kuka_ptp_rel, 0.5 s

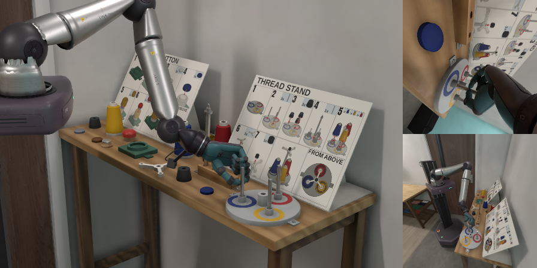R joints -39 78 -30 106 25 -46 -43, 589 -2 64, 48 -70 -53, 78 61 -10, 0, tips 18 35 107, 19 55 108, 6 44 65, -10 42 57, -22 41 52. Torso joints 813. Base. Camera 359 -1384 674, 8 94 -32, 100 -9 0

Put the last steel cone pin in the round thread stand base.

PTP_REL {A1 0.02, A2 0.22, A3 0.07, A4 -0.14, A5 0.11, A6 -0.07, A7 0.00}
GRIP(1.4)
SET_thumb({thumb_x 0.3, thumb_y -6.9, thumb_z 2.5})
SET_index({index_x -1.4, index_y 7.0, index_z 3.0})
